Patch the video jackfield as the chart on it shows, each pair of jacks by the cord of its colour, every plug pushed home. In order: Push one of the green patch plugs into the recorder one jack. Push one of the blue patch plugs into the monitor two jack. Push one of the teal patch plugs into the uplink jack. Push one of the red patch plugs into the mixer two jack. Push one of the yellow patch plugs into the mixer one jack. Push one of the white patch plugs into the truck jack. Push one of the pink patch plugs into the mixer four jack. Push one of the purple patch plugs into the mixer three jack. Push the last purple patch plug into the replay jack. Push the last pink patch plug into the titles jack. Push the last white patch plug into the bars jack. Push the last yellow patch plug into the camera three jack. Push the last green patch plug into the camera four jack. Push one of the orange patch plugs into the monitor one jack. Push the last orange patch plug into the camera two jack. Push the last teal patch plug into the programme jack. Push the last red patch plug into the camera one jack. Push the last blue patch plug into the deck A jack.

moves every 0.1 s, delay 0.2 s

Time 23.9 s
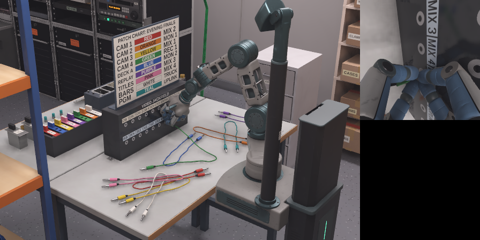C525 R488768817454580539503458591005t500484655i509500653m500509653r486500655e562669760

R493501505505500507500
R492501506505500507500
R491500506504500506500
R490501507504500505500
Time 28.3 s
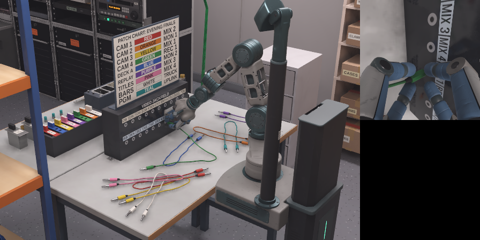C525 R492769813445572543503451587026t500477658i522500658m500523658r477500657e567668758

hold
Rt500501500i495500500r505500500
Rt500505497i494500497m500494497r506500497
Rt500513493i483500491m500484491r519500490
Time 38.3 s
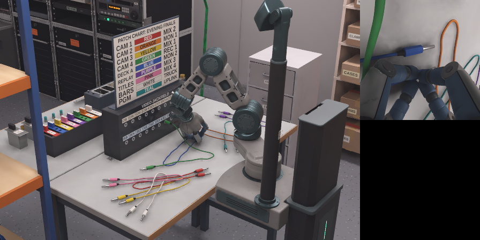C525 R523784808534581548591458507005t500484656i509500653m500509653r484500656e533675755

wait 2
R500497500
R500492500
R500484500
R500477500
R500467500500499500500
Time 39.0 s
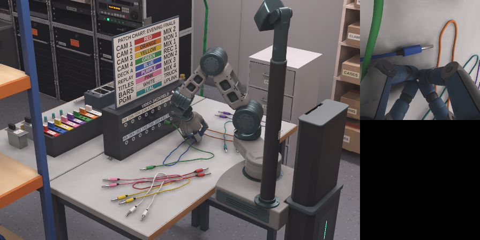C525 R523781808533581548591458507005t500484656i509500653m500509653r484500656e536674754

R499460499500497500500
R494459493500491500500
R487463486500486500500
R480476478500481499500
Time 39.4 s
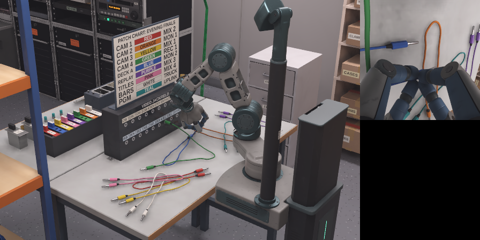C525 R522768808531581549591459510005t500484656i509500653m500509653r484500656e546668750

R476490474499478499500
R473497472499477500500
R473499472499477500500
R473500471499476500500
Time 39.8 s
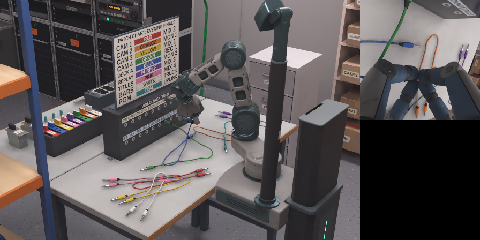C525 R513759799516581556584459536005t500484656i509500653m500509653r484500656e554665744

R473500472499476500500
R474500472499477500500
R474500472499477500500
R473500472499476500500
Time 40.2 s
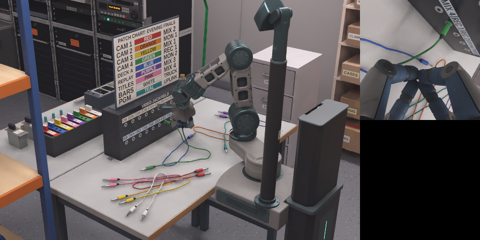C525 R501759787496582557566459563005t500484656i509500653m500509653r484500656e558664742

R473500473499476500500
R473501473498477500500
R473501472498477500500
R473502473499476500500
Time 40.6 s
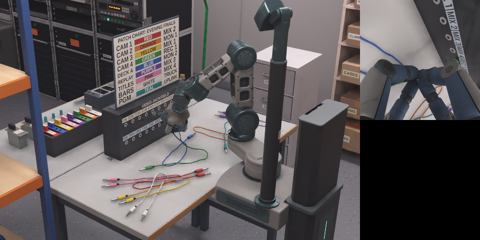C525 R488759773475583550537460584005t500484656i509500653m500509653r484500656e559664741

R473503475499476500500e498502502
R471507480499479500500e491503502
R471511488499483500500
R472514500499489500500
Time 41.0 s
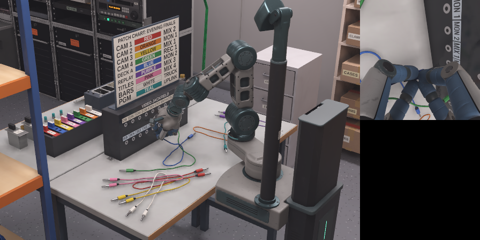C525 R477760763462583540510461591005t500484656i509500653m500509653r484500656e557665741

R476515509500495500500
R484512512
R490508509
R496504505
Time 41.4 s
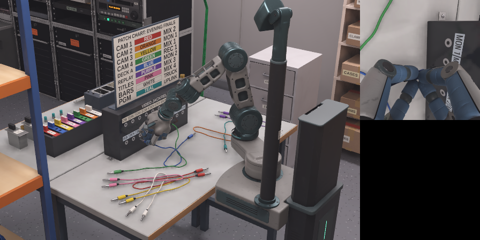C525 R466766763458584534497461592005t500484656i509500653m500509653r484500656e548667741

hold
hold
hold
R497500503500502501500
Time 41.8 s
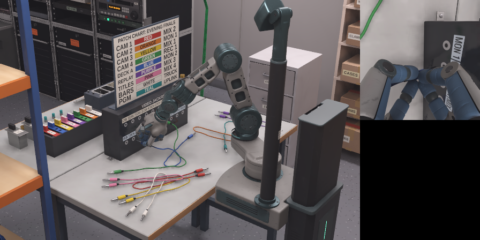C525 R464768765457584534497461592005t500484656i509500653m500509653r484500656e546667741

R494500505500505501500
R493500506
R493500505
R494499505
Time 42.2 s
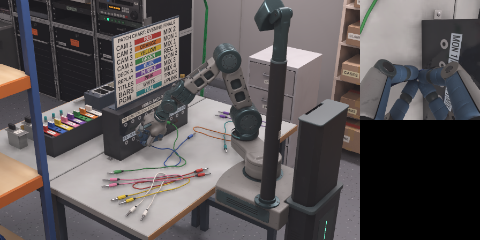C525 R463768766458583536502461592005t500484656i509500653m500509653r484500656e544668741

R495500504
R496500503
R497500503
R497500503
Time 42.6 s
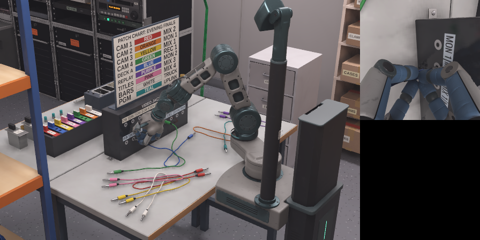C525 R460768768458583536502461592005t500484656i509500653m500509653r484500656e542668741

R497500502
hold
hold
hold
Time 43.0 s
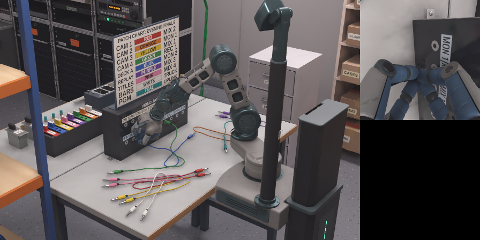C525 R459768769458583536502461592005t500484656i509500653m500509653r484500656e541669742

hold
hold
R500500501
R498500502
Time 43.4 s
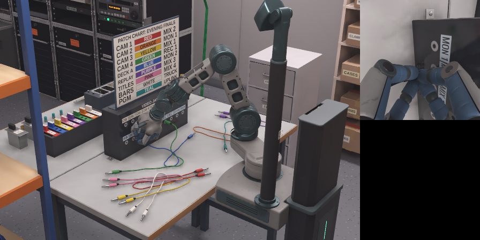C525 R459768769458583536502461592005t500484656i509500653m500509653r484500656e541669742

R496500503
R496500504500500501500
R495500504501500502500
R495500505502501503500
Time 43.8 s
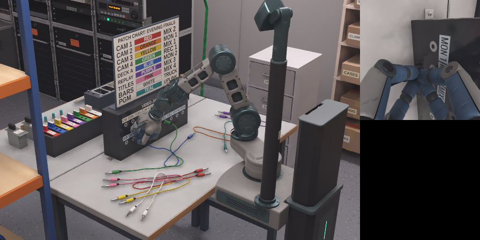C525 R458768770458583536501461592005t500484656i509500653m500509653r484500656e541669742

R494500505502501503500
R495500504503500503500
R494499505503500504500
R493500506503500504500
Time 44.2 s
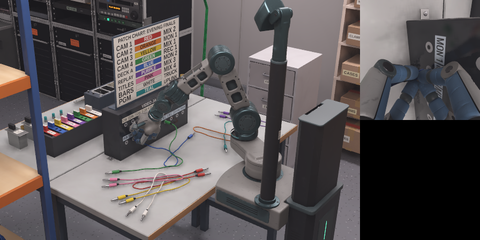C525 R457768771455581538503459591006t500484656i509500653m500509653r484500656e540669742

R492500507
R490500508
R491500508
R492500507500500500500
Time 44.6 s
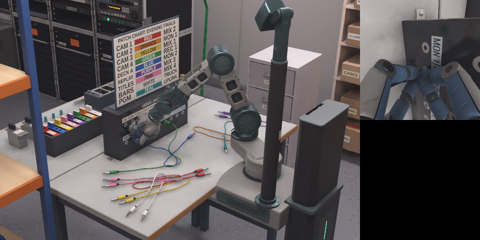C525 R455768772453579540504457590005t500484656i509500653m500509653r485500656e538670742

R491501507499500500500
R492501507
hold
hold
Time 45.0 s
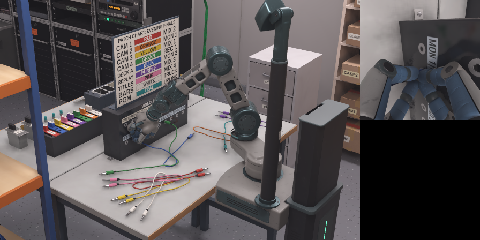C525 R454767773454580538503458591005t500485655i509500653m500509653r485500655e538670742

R496500502t500517490i479500485m500480485r527500482
R499499499t500508496i492500495m500492495r514500492
R500494499t500497501i508500503m500508503r498500500
R501487498t500493502i514500504m500514504r492500502
R507481494t500492502m500512504r491500502
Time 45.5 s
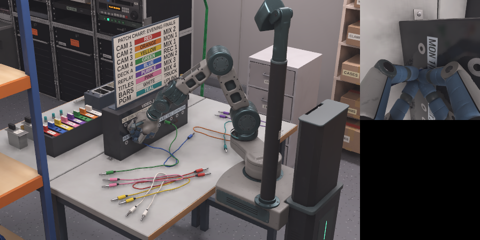C525 R454767773454580539504458591007t500484656i510500654m500510654r485500656e539669742

R515478490t500496502i509500504m500507503r494500503
R528480491499500498500i503500502r499500501
R539485497496499495500t500502500
R543491515494497492500i499500500m500499500
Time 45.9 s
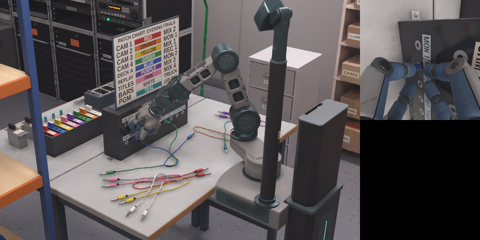C525 R459759770453579539504458591024t500478658i522500657m500521657r478500658e549666742

R541496531492495489500
R539499540490495488500
R539499542490495487500
R540499542491495487500
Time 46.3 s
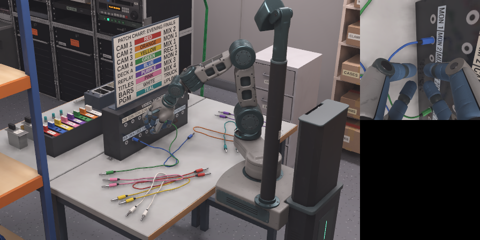C525 R476756777462588529494466594022t500479658i521500658m500521658r479500658e564664747

R539500542491495487500
R539500542491496487500
R538500542491496488500
R535500538492496488500
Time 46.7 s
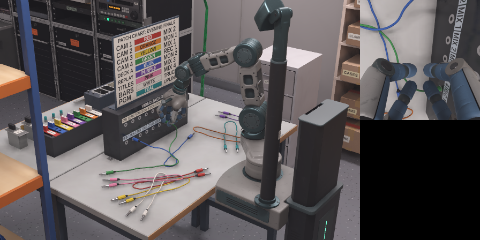C525 R495756797480597513482483597022t500479658i521500658m500520658r479500658e566665754

R532501534494496489500e495509523
R526501528495497491500
R521500522496497493500
R514500515498498495500
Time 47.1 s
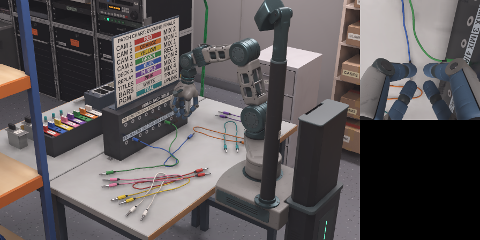C525 R508756810493600503475495597022t500479658i521500658m500520658r479500658e564669763

R509501510499499496500
R505500505
hold
hold
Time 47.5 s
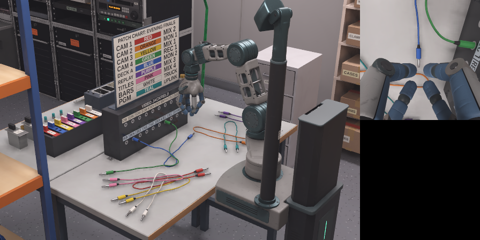C525 R514756816499600500472500596022t500479658i521500658m500520658r479500658e562670767

hold
R500506500
R501513501
R501520501
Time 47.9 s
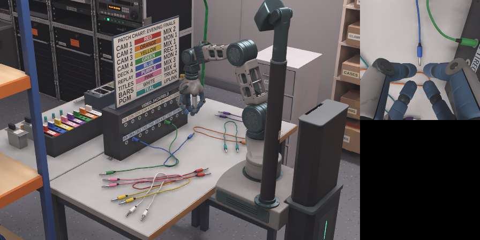C525 R514756816500600500472500596022t500479658i521500658m500520658r479500658e562670767

R501526501
R501534501
R501539501
R501537501
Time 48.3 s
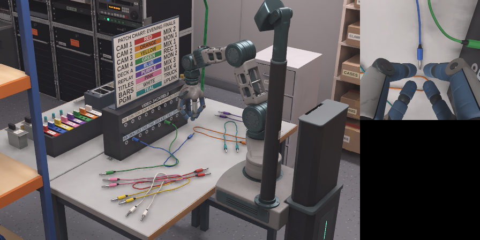C525 R514768816500600500472500596022t500479658i521500658m500520658r479500658e560672769

R501530500
R501522500
R500516500
R500512500
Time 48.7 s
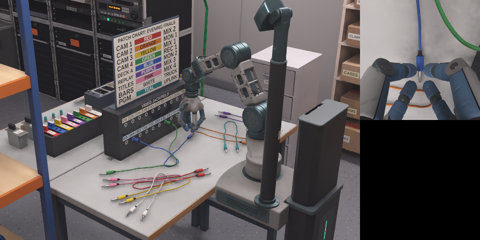C525 R514780816500600500472500596022t500479658i521500658m500520658r479500658e556676774

R500510500
R500507500
R500505500
hold
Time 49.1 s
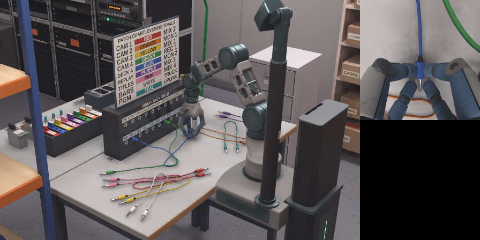C525 R514786817500600500472500596022t500479658i521500658m500520658r479500658e555677775

hold
Rm500495500r505500500
R500501500500500499500
Rm500495500r505500500
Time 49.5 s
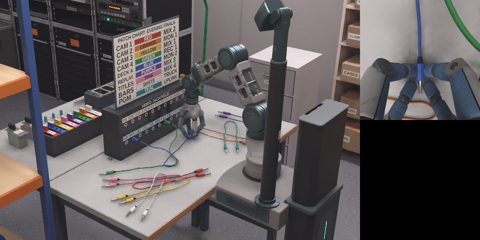C525 R514786817500600500472500596022t500479658i521500658m500520658r479500658e554677775

Rt500509496i486500494m500489494r511500494
Rt500517491i474500486m500478486r522500486
Rt500522487i468500479m500473480r527500480
Rt500518490i473500483m500479486r521500486
